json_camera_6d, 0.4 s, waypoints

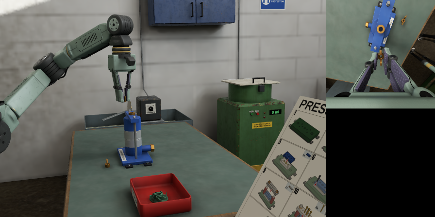R -140 -42 1164, 2 98 18, -86 11 -50, 15. Base. Camera 370, -3 -98 -18
{"arm": {"position": [-0.140, -0.042, 1.164], "rotation": [0.513, 0.143, -0.847, -0.858, 0.111, -0.501], "gripper": 0.015}, "base": [0.000, 0.000, 0.000]}

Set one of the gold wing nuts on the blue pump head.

{"arm": {"position": [-0.121, -0.019, 1.168], "rotation": [0.562, 0.130, -0.817, -0.827, 0.126, -0.548], "gripper": 0.000}, "base": [0.000, 0.000, 0.000]}
